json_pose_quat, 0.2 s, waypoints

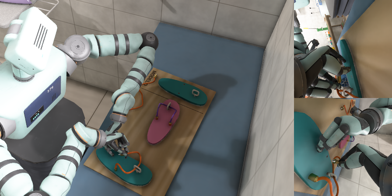R 458 37 874, 73 -8 -68, 11 99 0, 0, tips 12 34 105, 14 43 105, 5 38 53. L 409 36 836, 65 -41 -64, 54 84 0, 9, tips 13 -24 104, 13 -55 106, 5 -36 63. Base. Camera 768 -414 1874, -29 56 -78, 87 49 3
{"right": {"position": [0.458, 0.037, 0.874], "rotation": [0.399, 0.048, 0.915, -0.023], "gripper": 0.000, "thumb": [0.012, 0.034, 0.105], "index": [0.014, 0.043, 0.105], "middle": [0.005, 0.038, 0.053]}, "left": {"position": [0.409, 0.036, 0.836], "rotation": [0.411, 0.253, 0.868, -0.117], "gripper": 0.009, "thumb": [0.013, -0.024, 0.104], "index": [0.013, -0.055, 0.106], "middle": [0.005, -0.036, 0.063]}, "base": [0.000, 0.000, 0.000]}

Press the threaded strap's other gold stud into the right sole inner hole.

{"right": {"rotation": [0.396, 0.045, 0.917, -0.018], "thumb": [0.014, 0.049, 0.100], "index": [0.017, 0.028, 0.099]}, "left": {"position": [0.409, 0.036, 0.835], "rotation": [0.409, 0.252, 0.869, -0.118], "gripper": 0.007, "thumb": [0.016, -0.025, 0.104], "index": [0.013, -0.054, 0.105], "middle": [0.005, -0.036, 0.062]}}
